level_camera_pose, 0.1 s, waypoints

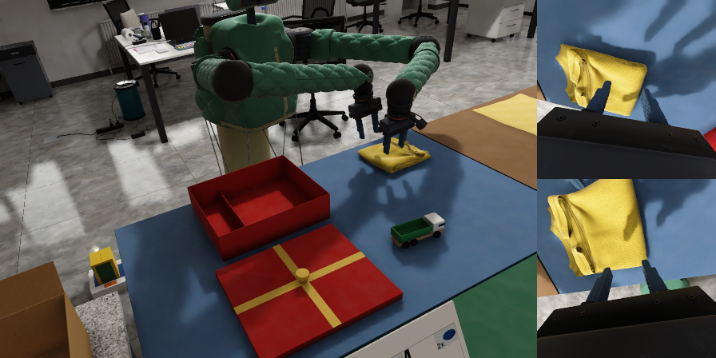R 300 667 1315, 15 98 -10, -90 10 -43, 52. L 358 669 1195, 1 98 18, -90 9 -43, 52. Camera 761, -5 53 84, 99 10 0
R575667579515598490410510457052 L589667549501598518410509457052

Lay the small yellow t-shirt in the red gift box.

R572670577519598492411514457052 L586670547505598520411513457052
